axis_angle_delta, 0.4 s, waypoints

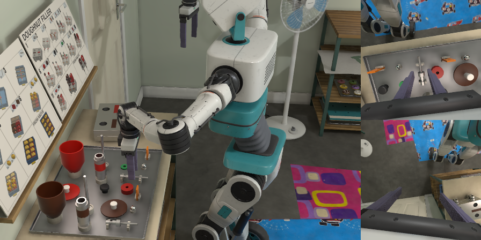R 381 -336 297, 0 0 -100, 0 100 0, 128. L 327 374 47, 0 0 -100, -29 96 0, 45. Base. Camera -351 1618 1128, 31 -79 -52, -93 -37 1

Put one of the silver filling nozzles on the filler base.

right position: 0.0 0.0 0.0
left position: 0.0 0.0 -1.9; rotation: -0.27 -0.91 0.31 0.1
base: 0.0 0.0 0.0
